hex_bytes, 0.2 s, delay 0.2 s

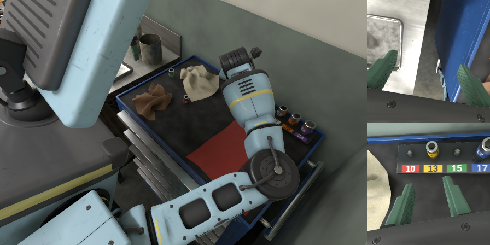R 211 512 583, 32 82 47, 82 1 -57, 41. L -226 518 808, 4 100 3, 66 0 -75, 88. Base. Camera 761, 1 78 63, 100 -1 0

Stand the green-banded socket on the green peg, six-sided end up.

81E62980D8957FE71B9F9800800800800800800343800800800
